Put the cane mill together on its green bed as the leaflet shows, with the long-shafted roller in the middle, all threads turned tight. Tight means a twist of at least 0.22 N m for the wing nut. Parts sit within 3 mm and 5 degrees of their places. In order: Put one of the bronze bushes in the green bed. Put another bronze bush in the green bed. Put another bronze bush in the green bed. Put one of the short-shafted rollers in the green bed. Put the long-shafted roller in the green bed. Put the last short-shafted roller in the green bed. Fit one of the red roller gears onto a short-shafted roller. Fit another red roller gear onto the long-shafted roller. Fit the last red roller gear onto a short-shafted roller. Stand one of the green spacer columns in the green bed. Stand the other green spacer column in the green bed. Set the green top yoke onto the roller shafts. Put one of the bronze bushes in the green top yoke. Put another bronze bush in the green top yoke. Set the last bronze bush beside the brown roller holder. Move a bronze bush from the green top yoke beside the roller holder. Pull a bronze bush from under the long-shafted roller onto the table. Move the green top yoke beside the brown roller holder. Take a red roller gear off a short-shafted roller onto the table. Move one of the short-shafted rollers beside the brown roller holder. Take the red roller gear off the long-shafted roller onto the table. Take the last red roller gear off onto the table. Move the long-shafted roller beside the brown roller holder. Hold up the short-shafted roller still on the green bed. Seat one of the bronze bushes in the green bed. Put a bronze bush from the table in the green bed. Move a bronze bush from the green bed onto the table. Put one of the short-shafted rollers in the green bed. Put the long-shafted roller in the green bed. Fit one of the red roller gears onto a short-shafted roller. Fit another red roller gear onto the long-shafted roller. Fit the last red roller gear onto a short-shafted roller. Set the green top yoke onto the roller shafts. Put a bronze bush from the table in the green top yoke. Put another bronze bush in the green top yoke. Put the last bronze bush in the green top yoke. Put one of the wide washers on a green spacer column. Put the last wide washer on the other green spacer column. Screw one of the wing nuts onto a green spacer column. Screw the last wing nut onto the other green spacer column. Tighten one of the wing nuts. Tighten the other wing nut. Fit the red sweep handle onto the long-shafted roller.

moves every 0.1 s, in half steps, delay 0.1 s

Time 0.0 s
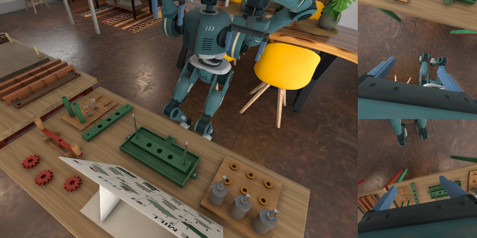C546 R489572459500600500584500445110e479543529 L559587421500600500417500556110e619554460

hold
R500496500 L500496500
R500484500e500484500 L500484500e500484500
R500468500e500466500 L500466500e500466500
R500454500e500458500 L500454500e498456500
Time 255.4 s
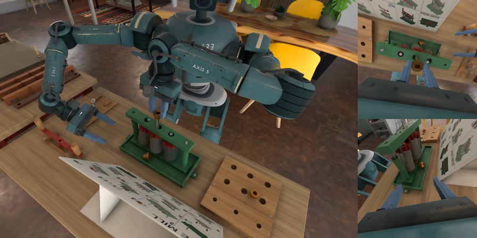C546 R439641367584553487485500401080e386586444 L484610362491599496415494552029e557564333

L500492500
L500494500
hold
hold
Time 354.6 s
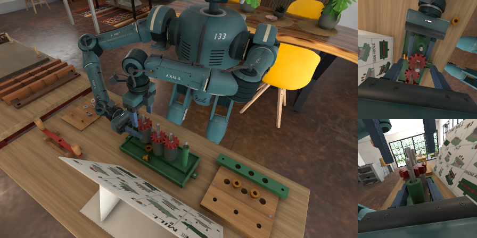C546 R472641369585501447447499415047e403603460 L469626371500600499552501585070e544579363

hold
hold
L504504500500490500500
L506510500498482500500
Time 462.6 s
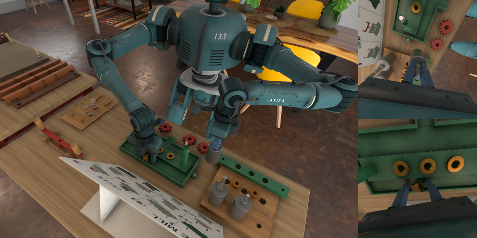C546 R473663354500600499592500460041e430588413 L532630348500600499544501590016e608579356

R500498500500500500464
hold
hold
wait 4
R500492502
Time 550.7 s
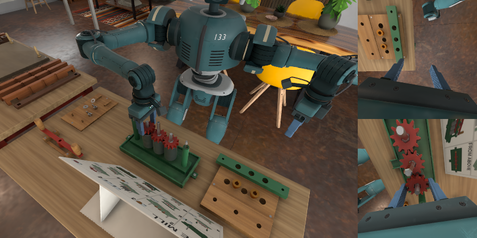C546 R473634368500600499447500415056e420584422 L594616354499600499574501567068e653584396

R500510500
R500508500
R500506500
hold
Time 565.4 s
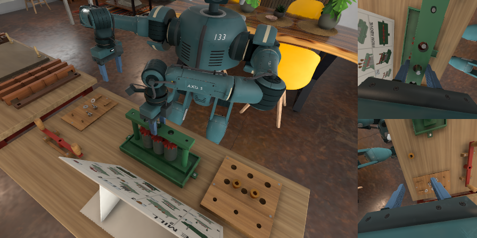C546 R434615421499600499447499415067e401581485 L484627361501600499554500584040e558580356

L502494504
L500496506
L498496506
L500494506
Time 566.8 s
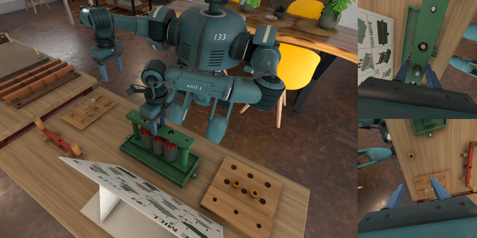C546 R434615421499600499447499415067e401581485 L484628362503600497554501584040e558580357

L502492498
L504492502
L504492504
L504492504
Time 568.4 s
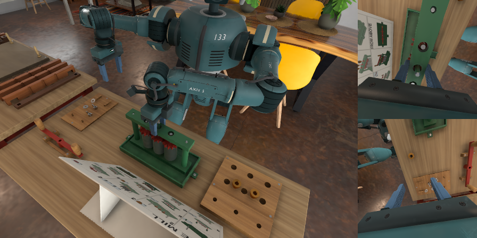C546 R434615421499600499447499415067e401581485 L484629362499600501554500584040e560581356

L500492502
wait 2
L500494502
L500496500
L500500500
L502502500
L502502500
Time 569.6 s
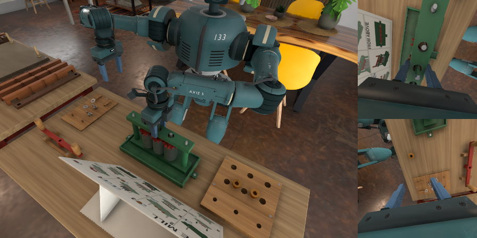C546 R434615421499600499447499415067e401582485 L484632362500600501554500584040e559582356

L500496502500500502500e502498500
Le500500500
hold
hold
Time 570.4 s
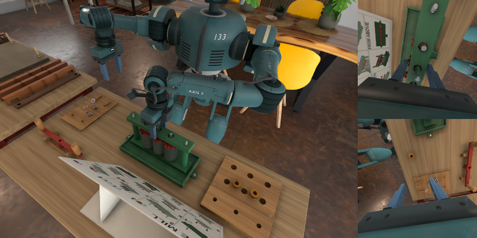C546 R435614421499600499447499415056e401581484 L484632362500600500554500584051e559582356

R524548493 L500452500
R528570491 L500440500
R530584491 L502446502
R530588491 L508462500
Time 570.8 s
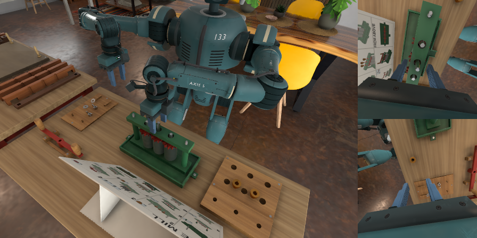C546 R440623419499600499447499415044e400583481 L484623362500600500554500584051e559578356

R530590491500498498500 L520474499
R528590493 L536480497e536484493
R526582495e499516476 L556484496
R522570495e501516476 L574486495
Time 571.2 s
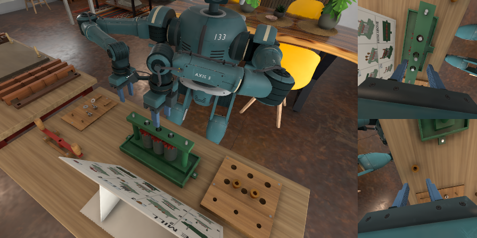C546 R446643417500600500448500415044e400588477 L488616362500600500554500584051e563574356

R514550494e501514480 L592488493
R510536498 L602492492500500500500
R504520498 L608494494
R502510500 L608494494
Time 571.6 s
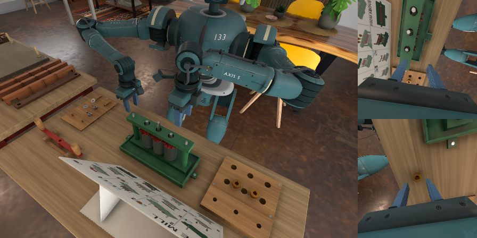C546 R449655416500600500448500415044e400591472 L507614360499600500554501584051e581574353

R500504500 L608496494
L608498492
R500500500 L608498492
L608498492e603506538
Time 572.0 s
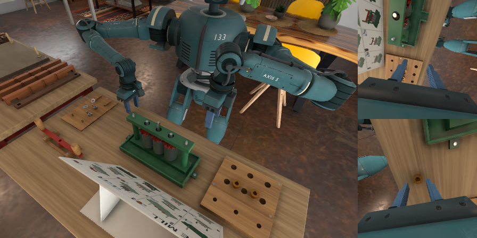C546 R450657416500600499448499415044e400592472 L530613359499600500554501584051e604577355

L608498492500500498500
L608498494
L606500494
L608500492
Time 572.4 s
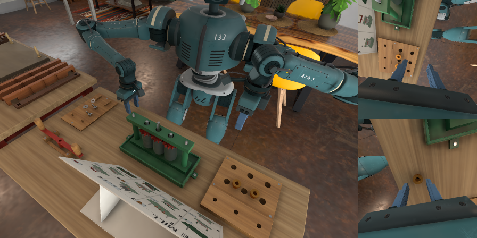C546 R450657416500600499448499415044e400592472 L554612357499600500554501584051e626579365

L608500492
L606502494
L600504494
L590506493
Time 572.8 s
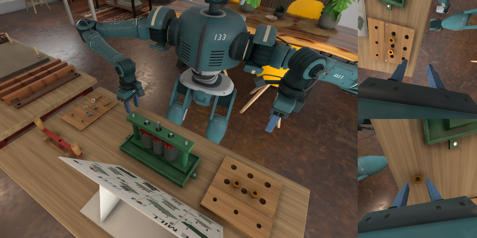C546 R450657416500600499448499415044e400592472 L577612356499600500554500584051e644582382

L568508494
L546508496498500498500
L526508499
L512508500
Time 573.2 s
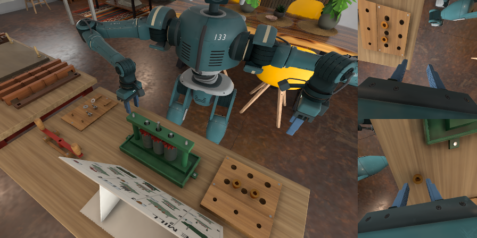C546 R450657416500600499448499415044e400592472 L593614355500600500554501584051e652584394

hold
hold
hold
hold
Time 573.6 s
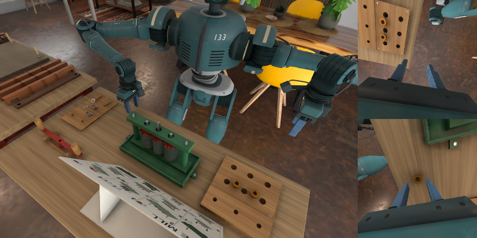C546 R450657416500600499448499415044e400592472 L594615355500600499554501584051e653584396

hold
L500500498
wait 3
R500512498
R500524498
R500530500
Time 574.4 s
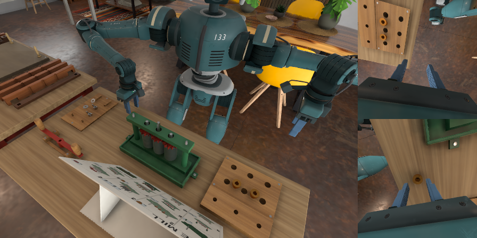C546 R450657416500600499448499415044e400592472 L594615354500600499554501584051e653584396

R500530500
R500522500
R500514500
hold
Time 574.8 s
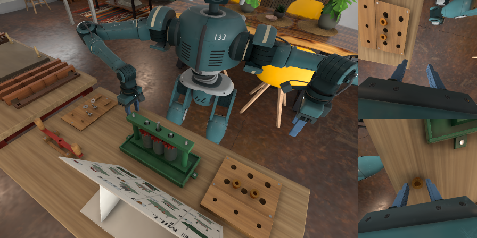C546 R449663416500600499448500415044e400594471 L594615354500600499554501584051e653584396

hold
R500500500500500500460
R500500500500500500460
R500500500500500500460
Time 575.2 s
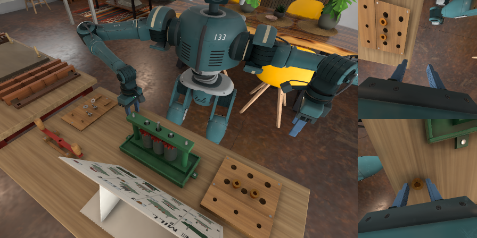C546 R449664416500600499448499415041e400595471 L594615354500600499554501584051e653584396

hold
hold
hold
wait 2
R500488500
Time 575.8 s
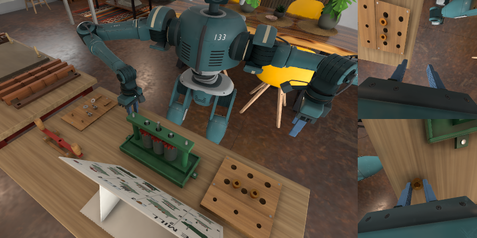C546 R449664416500600499448499415029e400595471 L594615354500600499554501584051e653584396

R500476500
R504468498
R508464496500498500500
R518460489500496500500
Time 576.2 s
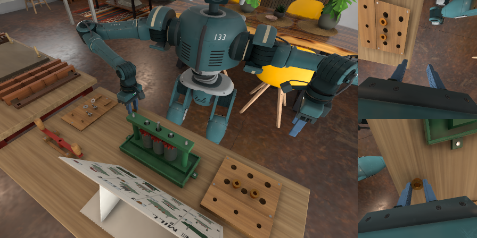C546 R450659415500600499448499415029e400593471 L594615354500600499554501584051e653584396

R531458481500492500500
R545454470500488500500
R555446462500486500500
R558442454500486500500e519478409
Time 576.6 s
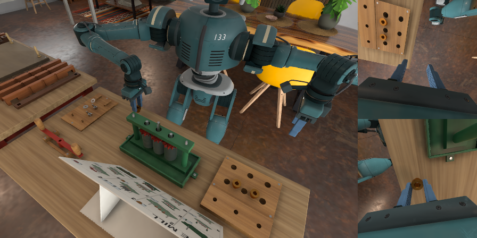C546 R458649411500600499454499411029e401592463 L594615354500600499554501584051e653584396

R558442450500486500500e525470407
R558442446500484500500
R556442442500484500500
R552442438498484500500
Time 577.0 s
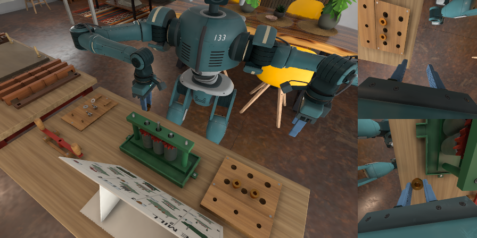C546 R470636400500600499464499407029e406586443 L594615354500600499554501584051e653585395

R550446438498484500500
R548448438500486500500
R544450436500486500500
R540454437498486500500
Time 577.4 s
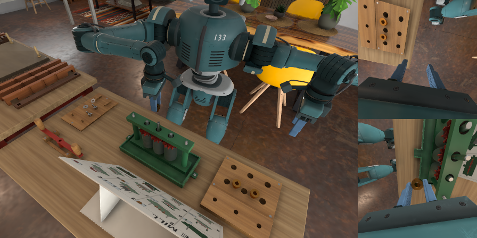C546 R481624386500600499475499403029e416580427 L594615354500600499554501584051e653585395

R536460439498486500500
R534464439498486500500
R530470439500486500500
R524476443500488500500
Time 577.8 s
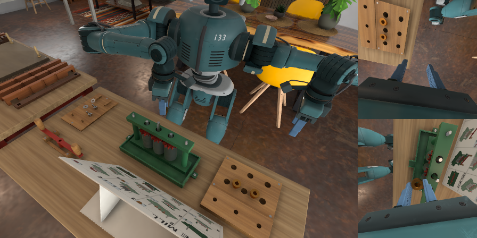C546 R489616373500600499486499401029e427575416 L594615354500600499554501584051e653585395

R520482447498488500500
R516490451498490500500
R514498455498490500500
R511506462500492500500
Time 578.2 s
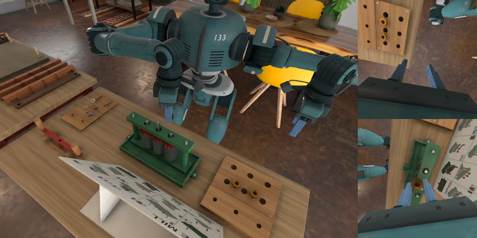C546 R493613362500600499494499400029e436573410 L594615354500600499554501584051e653585395

R507512468500494500500
R503518478498494500500
R501520486
R502516492
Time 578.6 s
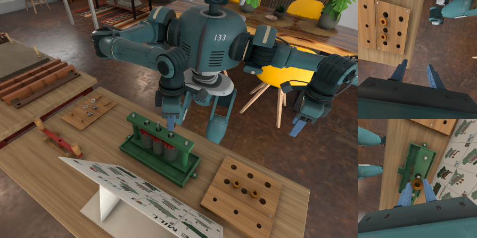C546 R495616355500600499499499400029e441574407 L594615354500600499554501584051e653585395

R500512496
R500506500
hold
hold
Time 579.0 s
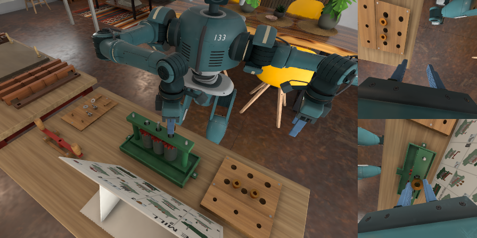C546 R495618355500600498499498400029e441576406 L594615354500600499554501584051e653585395

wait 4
R500502500
R500504500502500500500
R502508500
R502508502
R500508502500504500500
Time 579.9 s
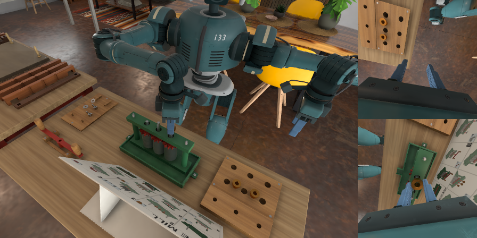C546 R495619355500600499499499400029e441576406 L594615354500600499554501584051e653585395

R500506500500512500500
R500506500500518500500
R500506500500522500500
R500506500500526500500
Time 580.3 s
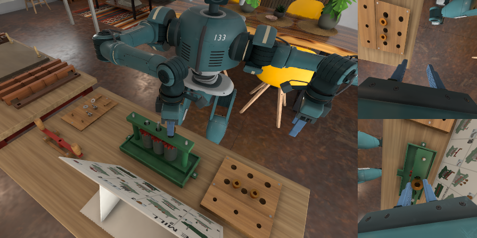C546 R495620355500600499491499400029e441577406 L594615354500600499554501584051e653585395

R500506500500528500500
R500508500500526500500
R500508500500526500500
R500506500500526500500
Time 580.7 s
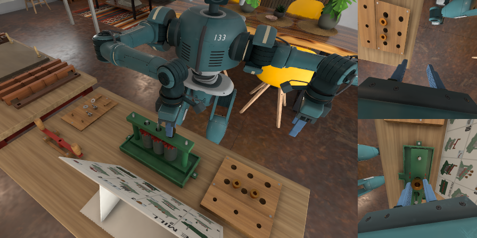C546 R495622355500600499472499404029e441577406 L594615354500600499554501584051e653585395

R500506500500526500500
R500506500500524500500
R500506500500522500500
R500506500500516500500
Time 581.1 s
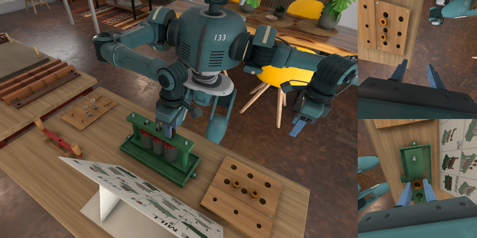C546 R495623355500600499454499411029e441578406 L594615354500600499554501584051e653585395

R500506500
R500506500
R500508500
R500508500
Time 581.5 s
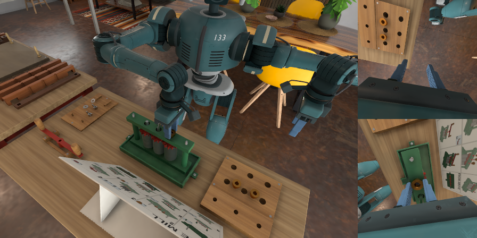C546 R495625355500600500448499415029e441579406 L594615354500600499554501584051e653585395

R500506500
R500506500
R500506500
hold
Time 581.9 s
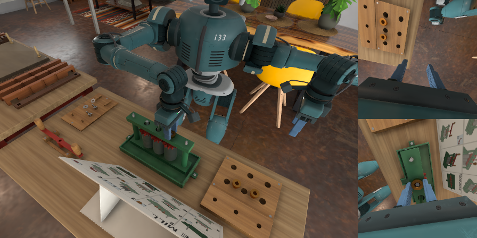C546 R495626355500600500448499415029e441579406 L594615354500600499554501584051e653585395

hold
hold
R500500500500500500512 L496494498500500500493
R500498500 L492486496
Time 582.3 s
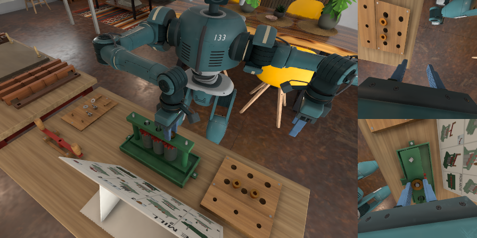C546 R495627355500600500448499415030e440580406 L594615354500600499554501584051e653585395

R500488500 L486486491
R500476502 L477494485
R496468504 L469508479
R492466508 L461518475e477492467
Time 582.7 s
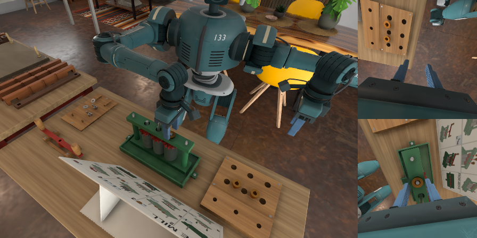C546 R495623355500600499448499415041e441578406 L590613352500600499554501584044e651584391

R487468514 L453530470
R481472521 L447540466
R475478527 L443554464
R469480535 L439562460
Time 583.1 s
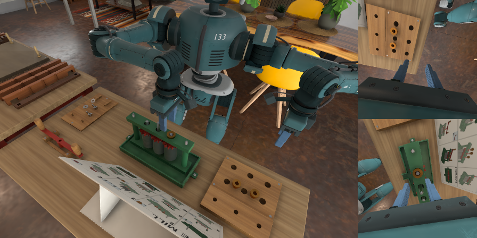C546 R492617359500600499448499415041e438575408 L580620345500600499554500584044e645584382

R460482543 L436566458
R452484552 L439566460
R444486562 L439570460
R436490570 L441570462
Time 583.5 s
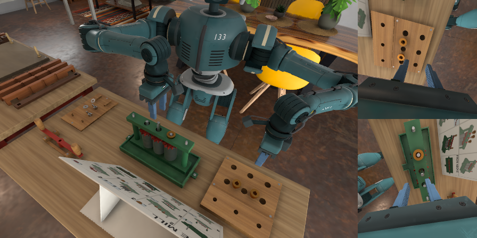C546 R482613369500600499448499415041e428574415 L566635336500600499554500584044e635587372

R431492577 L447564466e451520466
R429494579 L453556470e455516472
R429496579 L467544477e467514481
R429500581 L479530485e480510489
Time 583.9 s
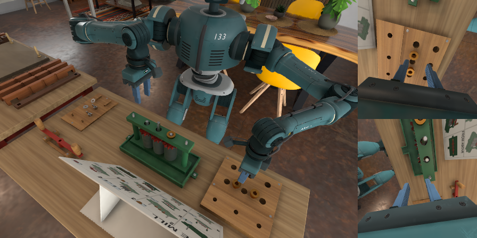C546 R467611385499600499448498415041e414574431 L555648329500600499554500584044e624591364

R429500581 L490518494
R429500579 L494510498
R429502579e468508613
R429504579500500500500
